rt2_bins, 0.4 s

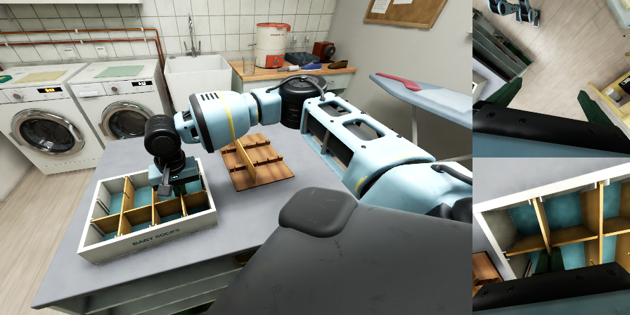R 513 -181 48, 0 0 -100, 44 90 0, 3. L 356 385 291, 0 0 -100, 0 100 0, 110. Base. Head -46 41. Camera 183 -61 468, 52 -55 -65, -72 -69 0

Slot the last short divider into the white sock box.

0 128 127 124 128 128 128 255 128 128 128 128 128 128 0 128 128 128 128 128
